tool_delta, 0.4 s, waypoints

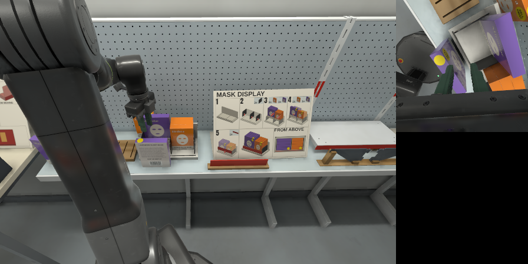R -196 461 542, 1 100 0, 37 0 93, 29. Base. Head -36 42. Camera 653, 0 67 74, 100 0 0

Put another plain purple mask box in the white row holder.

R643445499501500555500 B500500500
